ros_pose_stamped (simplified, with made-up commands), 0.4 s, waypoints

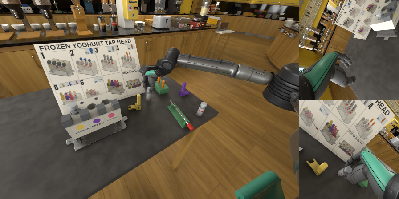R 592 -222 74, 0 0 -100, 98 19 0, 18, tips 15 30 124, 24 62 126, 6 64 125, -10 40 64, -21 39 58. L 395 367 216, 10 24 -97, -95 32 -2, 38, tips 15 -20 124, 24 -73 125, 6 -73 126, -10 -40 66, -21 -39 59. Base. Head -22 33. Camera 150 -33 426, 68 -31 -66, -36 -93 6
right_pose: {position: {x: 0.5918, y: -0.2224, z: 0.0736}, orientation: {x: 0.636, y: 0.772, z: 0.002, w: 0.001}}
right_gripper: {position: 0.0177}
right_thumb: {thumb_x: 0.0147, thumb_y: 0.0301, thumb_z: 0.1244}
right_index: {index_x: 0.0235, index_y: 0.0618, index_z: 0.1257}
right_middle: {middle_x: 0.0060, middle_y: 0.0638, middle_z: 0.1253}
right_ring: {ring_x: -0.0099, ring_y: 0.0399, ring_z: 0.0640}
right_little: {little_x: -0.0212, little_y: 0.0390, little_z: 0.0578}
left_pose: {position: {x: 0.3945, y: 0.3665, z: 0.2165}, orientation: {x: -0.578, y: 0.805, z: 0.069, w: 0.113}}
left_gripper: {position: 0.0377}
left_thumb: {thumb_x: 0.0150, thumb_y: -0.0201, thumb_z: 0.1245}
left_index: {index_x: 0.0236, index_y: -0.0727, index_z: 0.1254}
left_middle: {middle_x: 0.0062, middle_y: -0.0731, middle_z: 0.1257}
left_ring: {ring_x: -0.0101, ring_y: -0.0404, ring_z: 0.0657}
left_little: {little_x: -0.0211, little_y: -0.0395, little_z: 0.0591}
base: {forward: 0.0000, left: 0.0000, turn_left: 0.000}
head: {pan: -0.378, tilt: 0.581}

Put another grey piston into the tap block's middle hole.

right_pose: {position: {x: 0.5919, y: -0.2224, z: 0.0803}, orientation: {x: 0.636, y: 0.772, z: 0.002, w: 0.001}}
right_gripper: {position: 0.0027}
right_thumb: {thumb_x: 0.0169, thumb_y: 0.0474, thumb_z: 0.1183}
right_index: {index_x: 0.0225, index_y: 0.0531, index_z: 0.1218}
right_middle: {middle_x: 0.0055, middle_y: 0.0549, middle_z: 0.1220}
right_ring: {ring_x: -0.0098, ring_y: 0.0399, ring_z: 0.0598}
right_little: {little_x: -0.0209, little_y: 0.0396, little_z: 0.0544}
left_thumb: {thumb_x: 0.0152, thumb_y: -0.0195, thumb_z: 0.1245}
left_middle: {middle_x: 0.0061, middle_y: -0.0731, middle_z: 0.1257}
left_ring: {ring_x: -0.0102, ring_y: -0.0407, ring_z: 0.0655}
left_little: {little_x: -0.0215, little_y: -0.0395, little_z: 0.0585}
